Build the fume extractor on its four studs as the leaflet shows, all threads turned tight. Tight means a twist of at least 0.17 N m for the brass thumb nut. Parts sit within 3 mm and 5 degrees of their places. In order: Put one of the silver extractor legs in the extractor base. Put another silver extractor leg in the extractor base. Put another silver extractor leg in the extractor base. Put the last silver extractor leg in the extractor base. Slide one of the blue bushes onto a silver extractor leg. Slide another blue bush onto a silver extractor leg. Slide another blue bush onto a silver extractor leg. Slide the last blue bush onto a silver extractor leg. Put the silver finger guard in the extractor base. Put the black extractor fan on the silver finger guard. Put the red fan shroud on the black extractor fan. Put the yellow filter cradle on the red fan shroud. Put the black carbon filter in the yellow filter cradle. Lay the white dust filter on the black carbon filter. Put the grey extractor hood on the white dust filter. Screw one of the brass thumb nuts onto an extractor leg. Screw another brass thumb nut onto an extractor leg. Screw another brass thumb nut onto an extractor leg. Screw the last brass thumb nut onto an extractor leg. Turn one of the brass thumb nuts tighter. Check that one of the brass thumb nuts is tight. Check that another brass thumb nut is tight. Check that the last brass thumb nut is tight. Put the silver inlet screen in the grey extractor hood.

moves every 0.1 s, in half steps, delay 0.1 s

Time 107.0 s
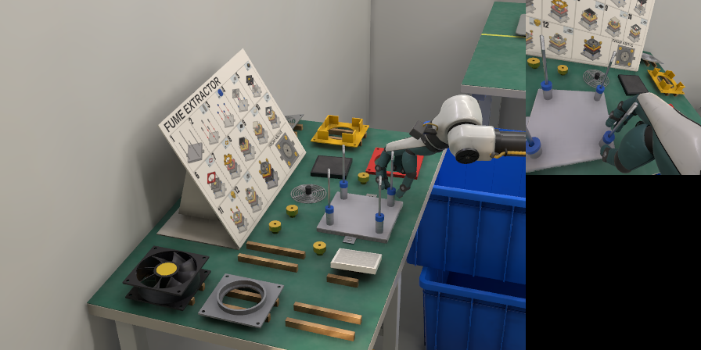C530 R558708591477596486438497578027t515525624i524568625m506568625r490540565l479539559e663668560

R533484559505496495500
R540482576507496493500
R541480584506496491500
R542478586506494491500
R539478583506494491500
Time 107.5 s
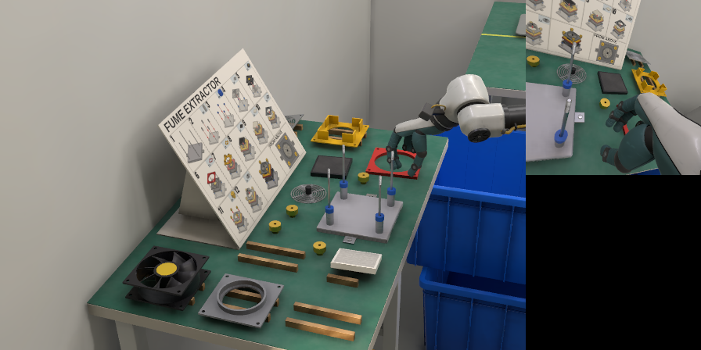C530 R568704610484598490434497575027t515525624i524568625m506568625r490540566l479539560e672653585

R536482577506496491500
R527486558
R511492529
R501494506502500500500
hold
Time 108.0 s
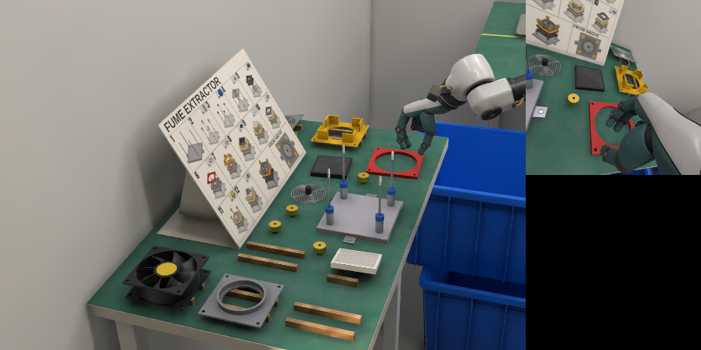C530 R574702623488599492433498574027t515526624i524568625m506568625r490540566l479539560e675638599

hold
R499498496
B500497502
B500492506
B500486510
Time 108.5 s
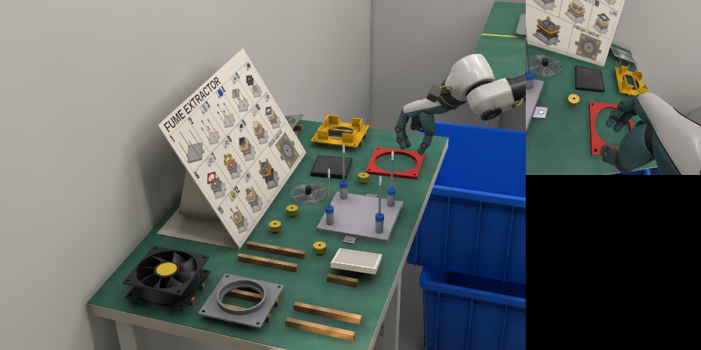C530 R573702623488599493432497574027t515526624i524568625m506568625r490540566l479539560e675638601

B499480514
B499475518
B500470521
B500466524
B500462526
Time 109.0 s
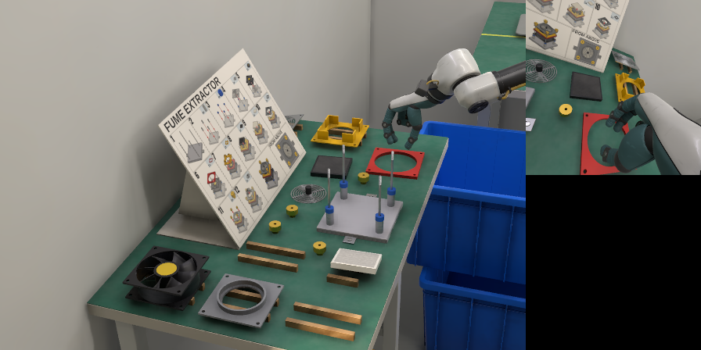C530 R564702633489599492427497568027t515526624i524568625m506568625r490540566l479539560e668638617

B500459528
B500457530
B500455532
B501455532
B501455532
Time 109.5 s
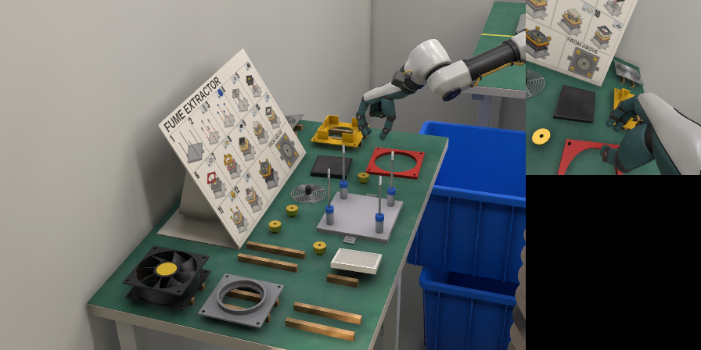C530 R551702645489599490420497560027t515526624i524568625m506568625r490540566l479539560e655638642

B500455532
B500457531
B500459529
B500462527
B500465525
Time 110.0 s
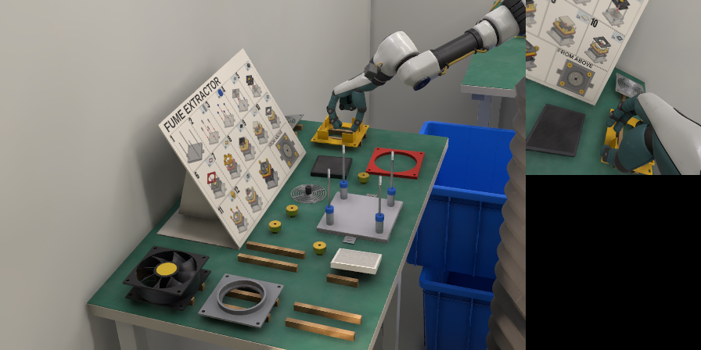C530 R534702657491599489413497549027t515526624i524568625m506568625r490540566l479539560e640638665

B500470521
B500474518
B500479515
B500484511
B500490507
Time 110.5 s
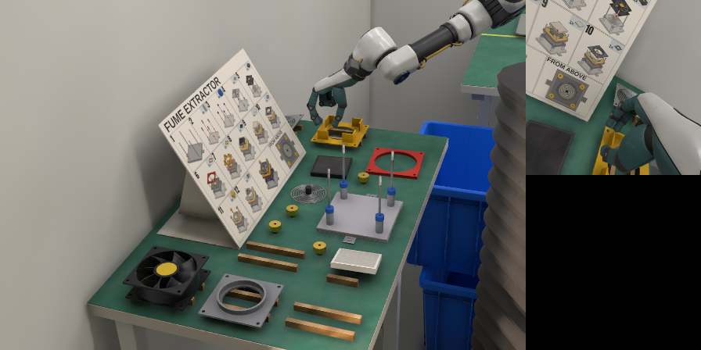C530 R526702661491599489410497544027t515526624i524568625m506568625r490540566l479539560e630638677

hold
hold
hold
hold
R498500502
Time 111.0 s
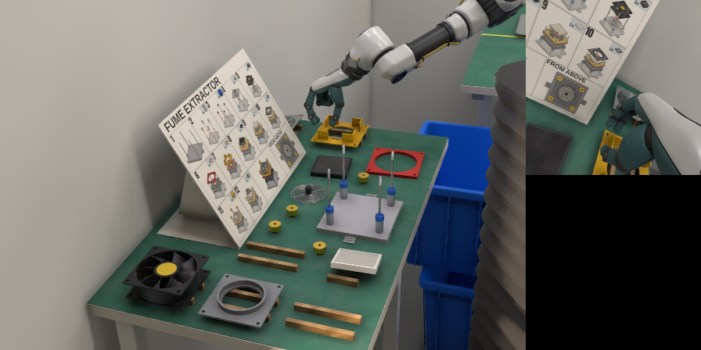C530 R526702661491599489410497544027t515526624i524568625m506568625r490540566l479539560e629638678

hold
hold
hold
hold
R475488519504498497500
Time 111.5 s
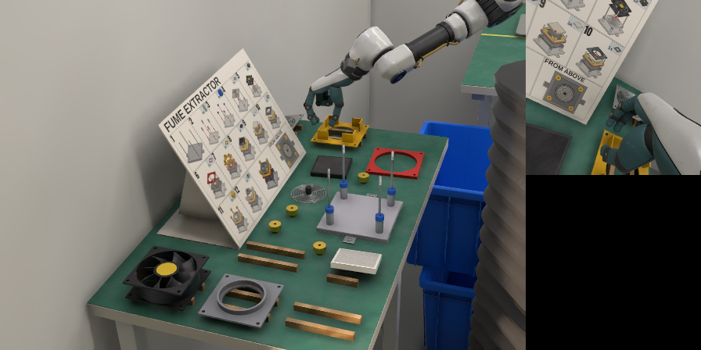C530 R526702662491599489410497544027t515526624i524568625m506568625r490540566l479539560e629638678

R449484544506496497500
R430492563510496496500
R423508572511494494500
R422522575511494494500
R429532571510494496500
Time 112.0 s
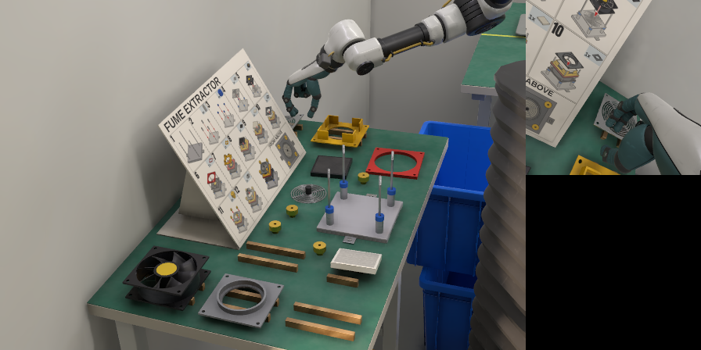C530 R509703678496600495408498539027t515526624i524568625m506568625r490540566l479539560e614644671

R441534559510496496500
R455528546508496497500
R474514525506498499500
hold
R502498500
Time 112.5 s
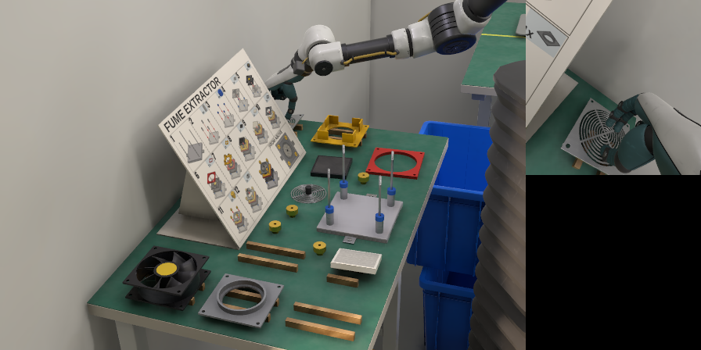C530 R499709689499600500407499537027t515526624i524568625m506568625r490540566l479539560e600648661

hold
hold
hold
Ri500501500
Rt500493502i500510501m500504501r500500502
Rt499473501i500531498m500521500r499499512l500500505
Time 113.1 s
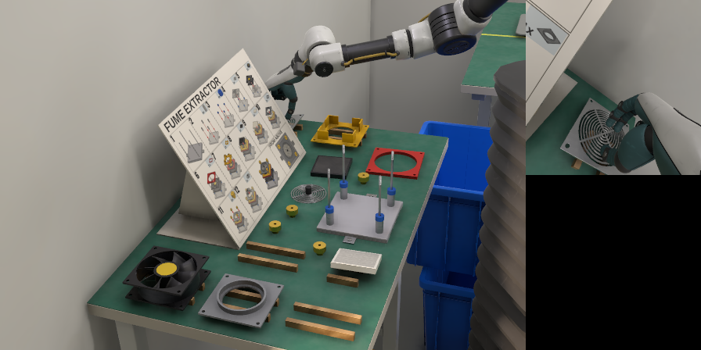C530 R499709689499600500407499537030t514524624i524570625m506569625r490540566l479539560e600648661

Rt499455494i499549489m500541495r497523541l499507530
Rt501452486i497546485m498553485r496565546l494541545
Rt499463482i497534483m498538486r497589524l490578525
Rt500479485r500570499l489577498
Rt501492493m499510494l495547482
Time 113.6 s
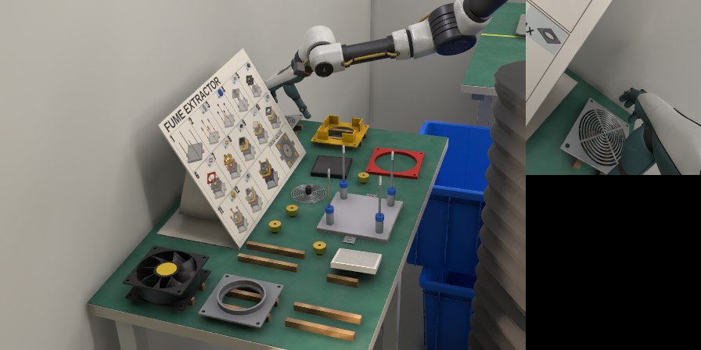C530 R499709689499600500407499537096t514467610i521628608m504625612r487621610l469607599e600648661

Rt501497496m500506496r501510494l500517485
Rt501503503i500494505m500495505r500496505l504496503
Rt500511509i500488510m500488510r500490509l504497503
Rt500511509r500488509l503492508
Rt500510507i500495504m500494504r500494504l501497503
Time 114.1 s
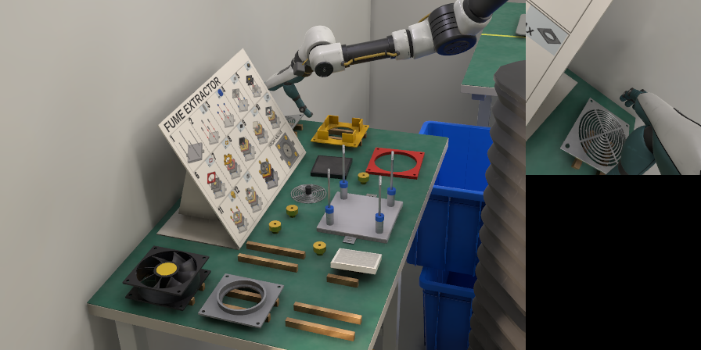C530 R499709689499600500407499537096t515472614i521620615m504619618r488621613l472618592e600648661

Rt500504503m500499500r500496502l500496504
Rt500496497i500499500m500499500
Rt500494496i500497502
Rt500499499m500499501
hold
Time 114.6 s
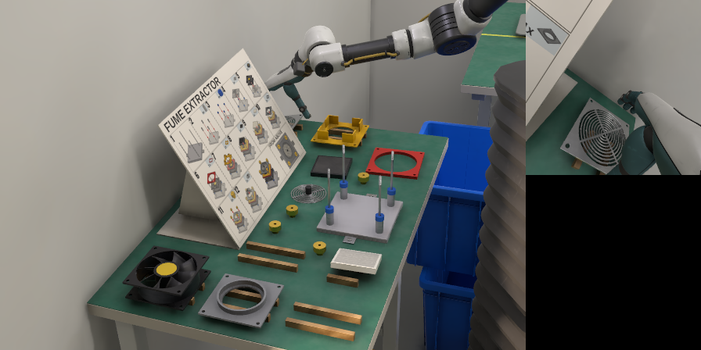C530 R499709689499600500407499537096t515472614i521617617m504617619r488617615l472614596e600648661

Rt500504502
Rt500503502m500499500
Rt500503501i500498501m500498500
R500498498
R494510501500500498500t500500499i500499501m500501500r500501500l500501499
R489524504499500496500t500497499i500503499m500503499r500503499l500502498
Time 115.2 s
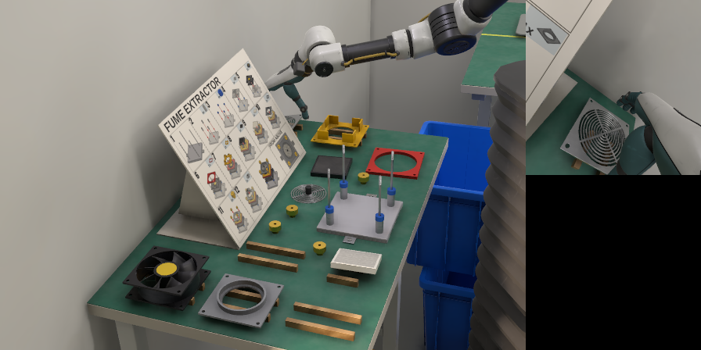C530 R499710689499600500407499537096t515478617i521615619m504615619r488617615l472614596e599648660

R487532504t500496498i500504497m500504497r500503498l500503497
R488534502i500504497m500503498
R496532501
R500526498m500501500
R504516497
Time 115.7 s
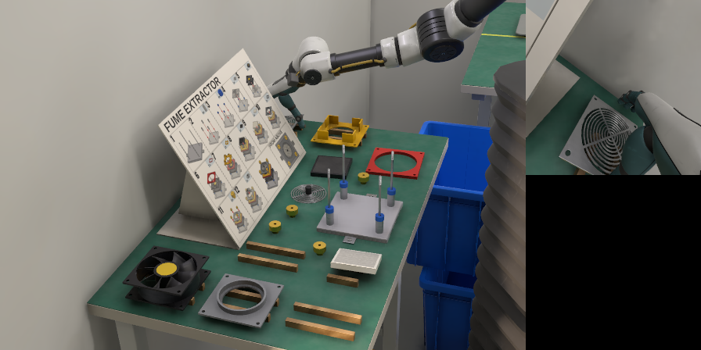C530 R496719690501600500407501537096t515474615i521619616m504619617r488620613l472614595e591649653

R504510497
R506502497
R507498495
R513498494
R515498493
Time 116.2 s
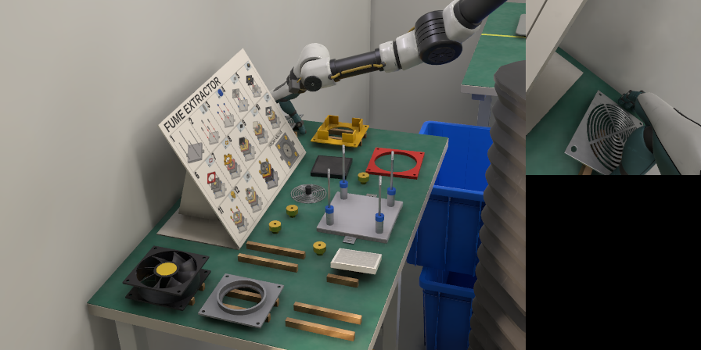C530 R497721690500600500407500537096t515474615i521619616m504621617r488620613l472614595e592650652

R517498493
R517496493
R517496493
R517496493m500497500
R513496494m500497501
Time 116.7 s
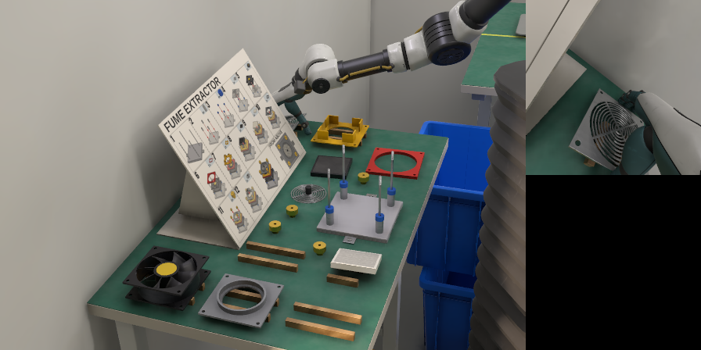C530 R500721688500600500407500537096t515474615i521620615m504621616r488620613l472614595e598651655

R511496496
hold
R504494497
R500494498500500502500
R496492499m500498501
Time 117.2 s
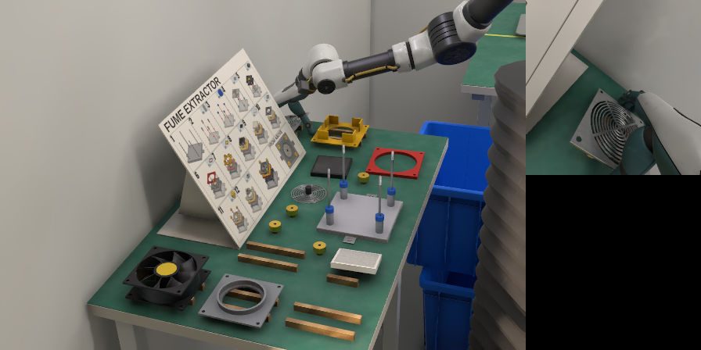C530 R502721688500600500407500537096t515474615i521620615m504620617r488620613l472615595e599651656

R494492499
R491492497m500501500
hold
hold
hold
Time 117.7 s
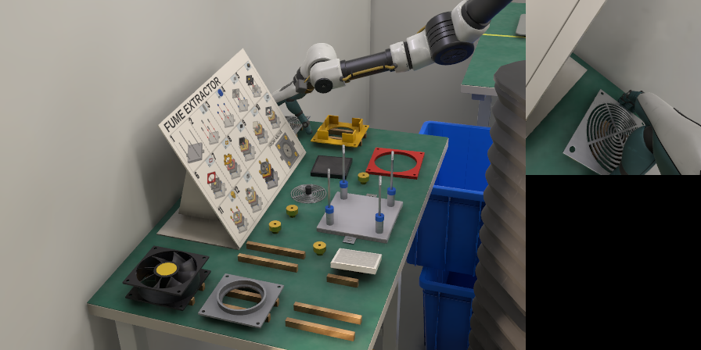C530 R500720688499600500407499537096t515474615i521620615m504620617r488620613l472615594e598651655

R498494500500500502500
R496494501500502502500
R494494499
R496496499
hold
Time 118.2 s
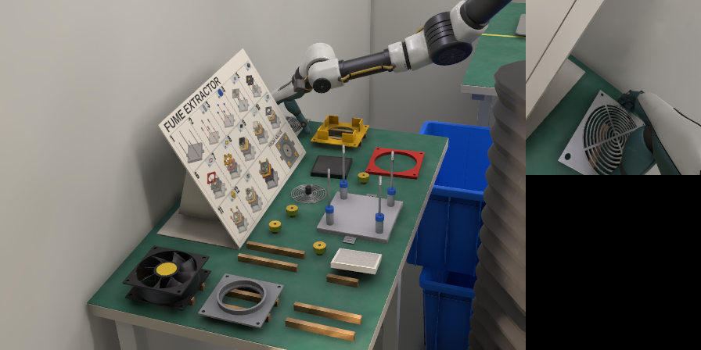C530 R499720688499600500407499538096t515474615i521620615m504620617r488620613l472615594e596651654

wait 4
R502494500
hold
hold
hold
R504496497502502500500t500500501i500499501
R506498497t500502502i500495504m500494504r500495504l500495504
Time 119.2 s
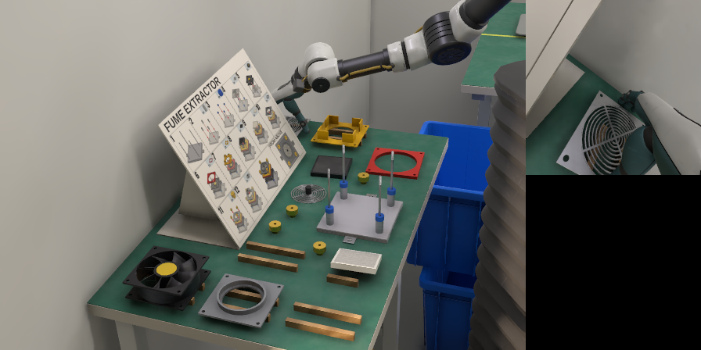C530 R499720689499600501408499538096t515474615i521620616m504620617r488620613l472615594e596651654

Rt500505503r500491506
Ri500494504m500494504r500496503l500495504
Rt500504502i500494504m500495503r500495503l500498501
Rt500501501i500497501m500499500r500495503l500497502
Rt500503501i500495502m500499500
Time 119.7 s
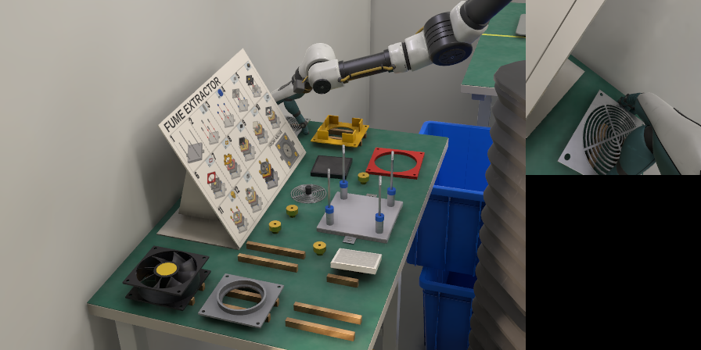C530 R499720688499600501408498538096t515478618i521615620m504612622r488612619l473606601e597651654

R504498497t500507502i500493502m500499499r500499500l499500500
Ri500495501r500499500
Ri500495501
Ri500495501r500499500
Ri500495501
R504498497
R504494497
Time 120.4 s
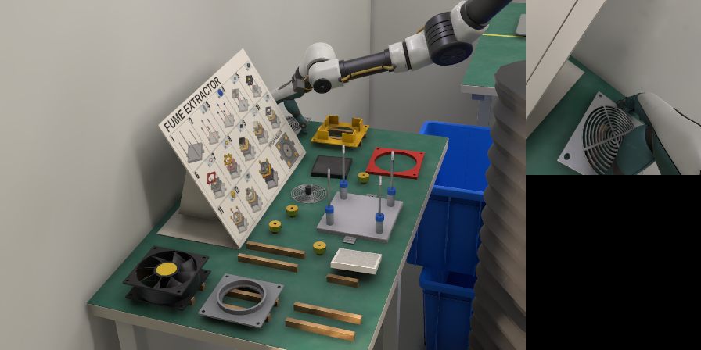C530 R499719688498600501408498538096t515480618i520614621m504612621r487611619l472604602e597651654

R502490498
R502484498
R502478498i501498500m500497501
R502474500t500504501i501495501m500496502l500501500
R502480500t500506502i500498500m500496502l500504497
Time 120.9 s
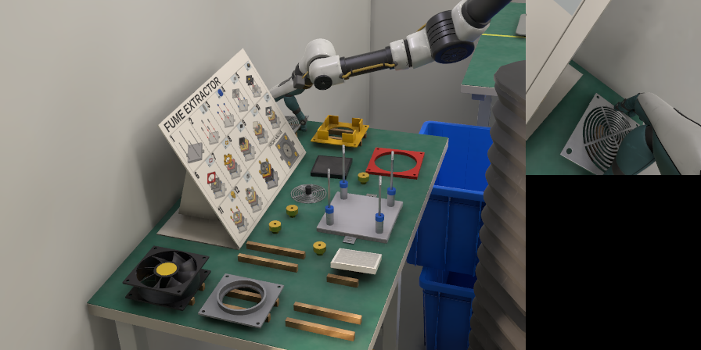C530 R499715688499600501408498538096t515485620i521604625m504609623r487610619l472605602e599650657

R502490498t500499501i500505498m500501501
Rt500497500i500505498m500503500
Rt500497500i500508497m500502500
Rt500499500i500506497
hold
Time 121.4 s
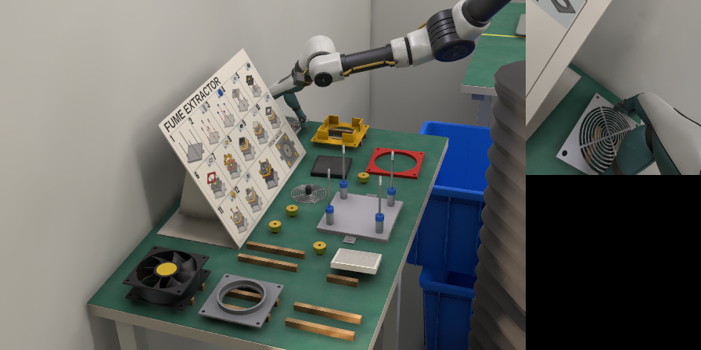C530 R499715688499600501408499538096t515484621i521606624m504611623r487610619l472608599e599650657

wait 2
Rt500493496i500508494m500509494r500509495l500508494
Rt501491495i501512493
Rt499492495
Rt500497498
hold
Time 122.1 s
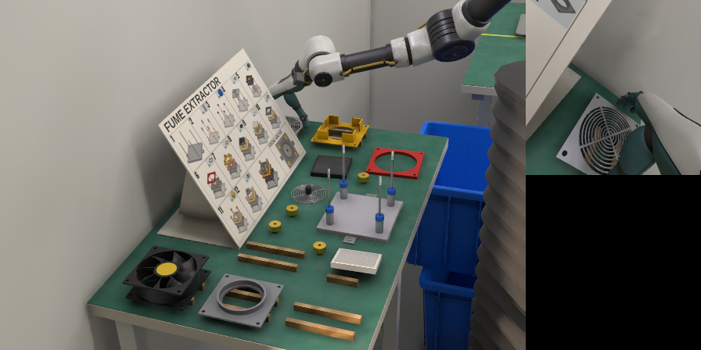C530 R499715688499600501408498538096t515476616i521618617m504619617r487619614l472616593e599650657

hold
R500500498
R494508499500502500500
R492516499
R496518499
R502516498
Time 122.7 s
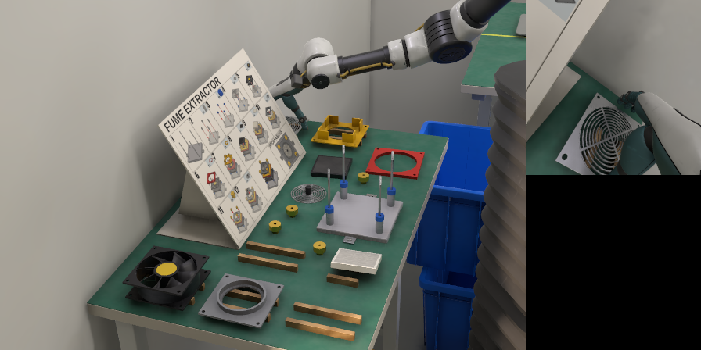C530 R498718689499600501408499539096t515476616i521619617m504619617r487619614l472616593e595651654

R502510498
R506504497
R508498497
R511496494
R513496494
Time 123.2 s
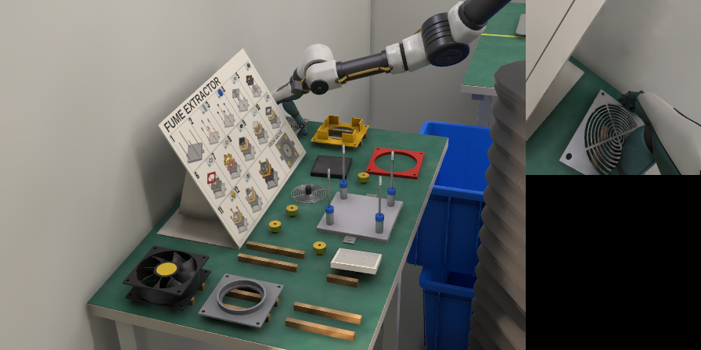C530 R499720688499600501408499539096t515476616i521619617m504619617r487619614l472616593e596651653

R515496493
R517494493
R515494493
R511494494
R507494495
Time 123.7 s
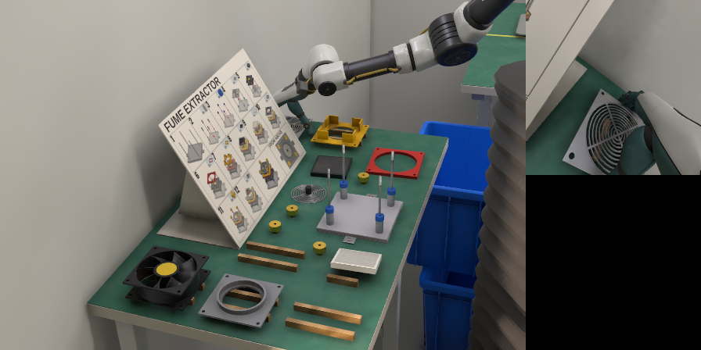C530 R502720687499600501408499539096t515476616i521619617m504619617r487619614l472616593e601652656

hold
R500496500
R494496501
R492496501
hold
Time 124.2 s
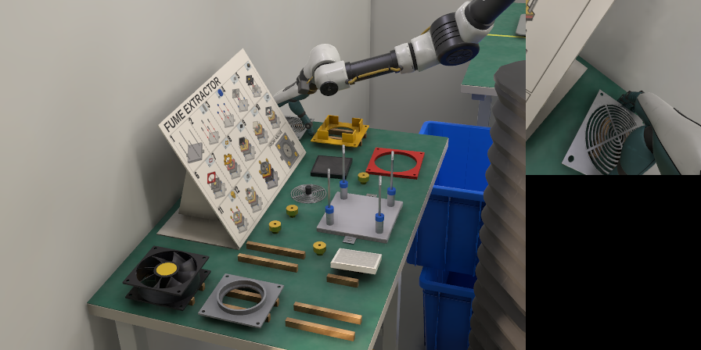C530 R501720687499600501408499539096t515476616i521619617m504619617r487619614l472616593e600652655

hold
hold
R504496499498496500500
R504498501498492500500
hold
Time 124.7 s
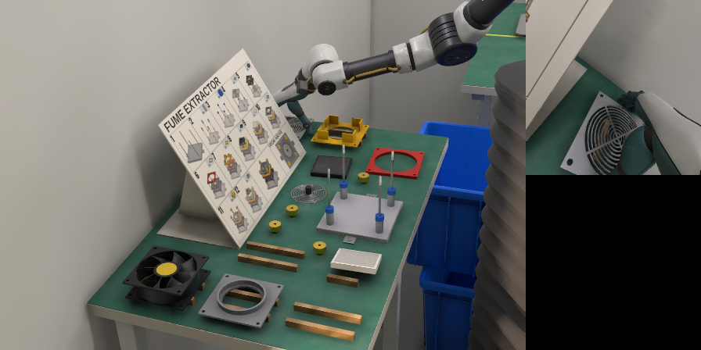C530 R501720687499600500407499537096t515476616i521619617m504619617r487619614l472616593e600651656

hold
hold
Rt500505503i500493504m500495503r500494504l500495504
hold
Ri500493504m500495503r500494504l500495504
Rt500498499i500499500m500496503r500496502l500496503
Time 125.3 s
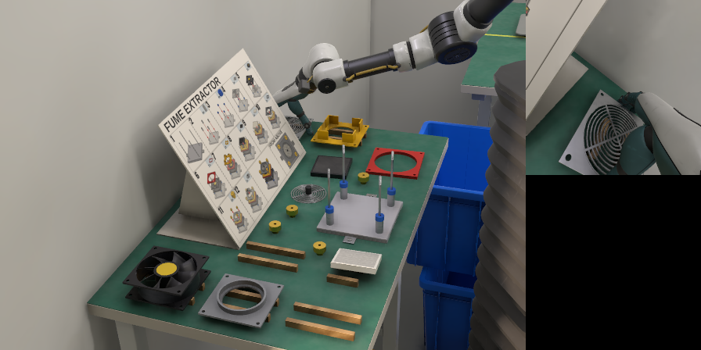C530 R501720688499600500407499536096t515478618i522615619m504615620r487614618l472612597e600651656

Rm500496503
Rt500503500i499497501m500501499r500496502l500496503
R504498497500498500500t500507503i499495503m500500499
Rt500510504i500493503m500499499r500498501
R502498498500500500500t500507503r500497501
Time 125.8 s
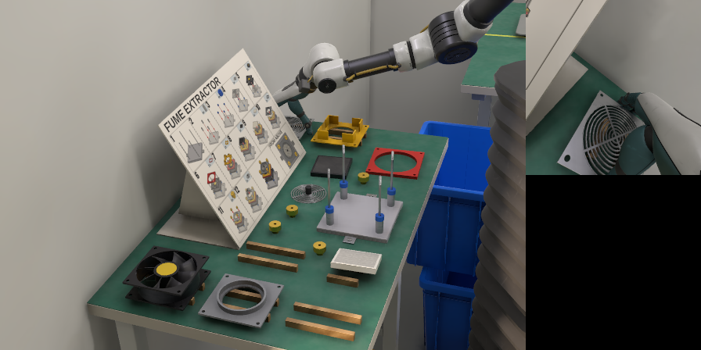C530 R502720688498600500406498535096t515479618i521614620m504614621r487611620l472607601e600651657

R502498498t499507503i500492503m500498501l500499501
Rt499506502r500496501
R502496498
R502494498
R502492498
R502488498
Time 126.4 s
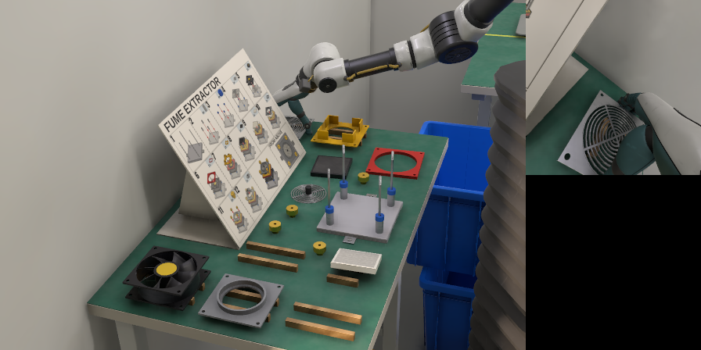C530 R502720687499600500406499535096t515481619i521614620m504612621r487611619l472605602e600651657

R502484498
R502478498
R500474498
R502478498t498504501i500491503r501496501
R502486498
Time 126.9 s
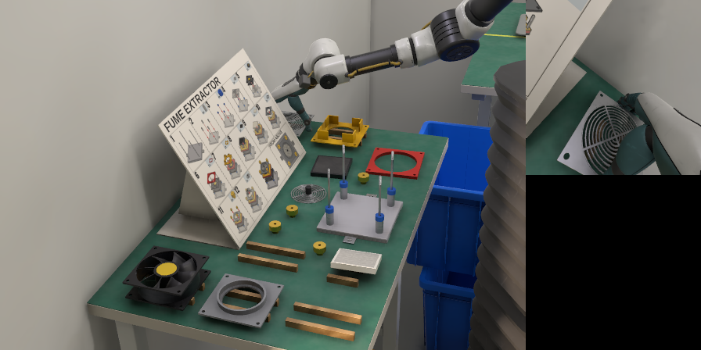C530 R501716687498600500407498535096t516481619i521614620m504612621r487611619l472605602e602650659

hold
hold
R519480495500498500500
R539466489
R559454479500494500500
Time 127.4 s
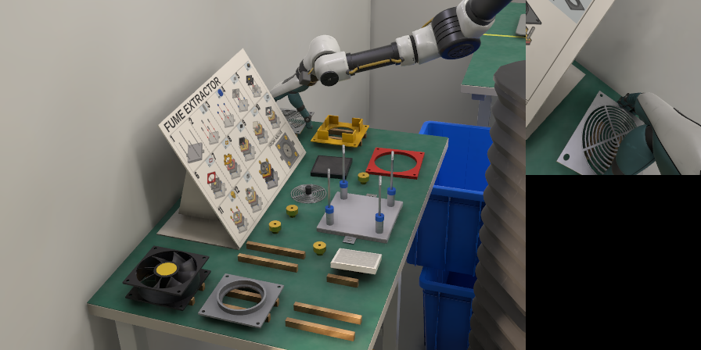C530 R504713687499600500406499535096t515480619i521613620m504612622r488611619l472605602e607649664

R573450467500492500500
R577454452498488500500
R574462438498486500500
R568472425498482498500
R558480417498478498500
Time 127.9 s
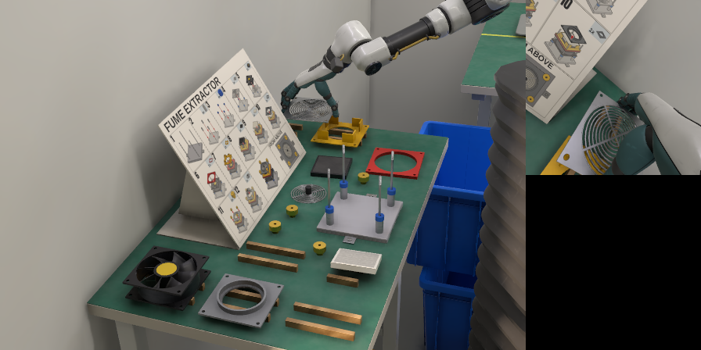C530 R522703676498600500404498526096t515480619i521613620m504612622r488611619l472605602e624630683

R547482410498472498500
R534480407498468500500
R522476407498464500500
R512472407500462498500
R503466412500460498500
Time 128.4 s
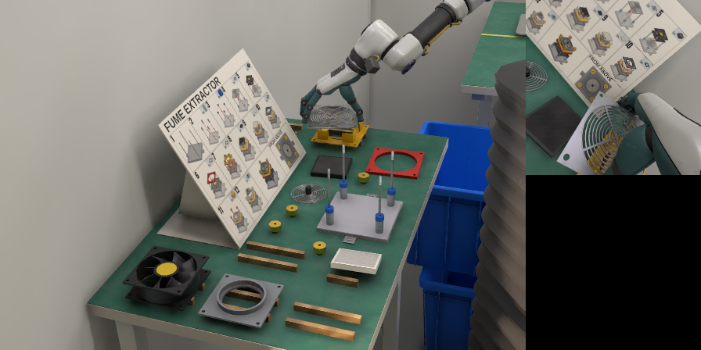C530 R531698653498600499400498499096t515480619i521613620m504612622r488611619l472605602e627627685

R496462419498460500500
R495460428498460500500
R494456430500460500500
R494454432500460500500
R498454431498460498500
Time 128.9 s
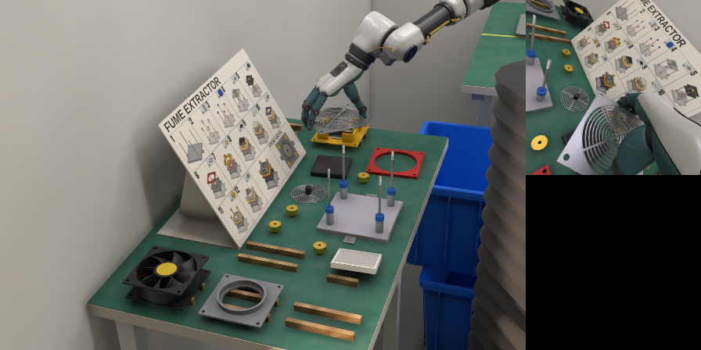C530 R531689633499600498407498464096t515480619i521613620m504612622r488611619l472605602e623631682

R502458429498460498500
R503462426500460500500
R506466420500460500500
R511472415500458500500
R517480410500458500500
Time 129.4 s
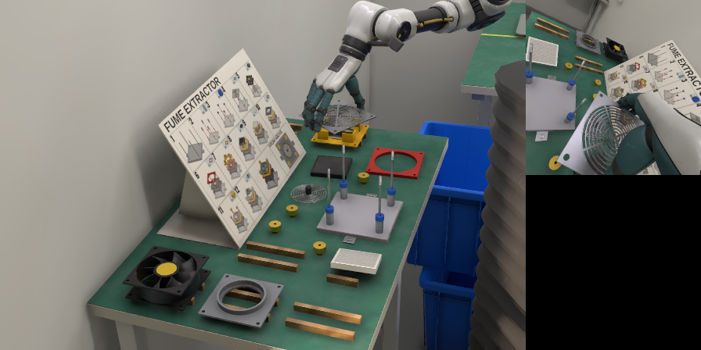C530 R532679615501600497425499433096t515480619i521613620m504612622r488611619l472605602e617647669

R520488407500460498500
R526496404500462498500
R528504406500462498500
R529514412500466500500
R529522420500470500500
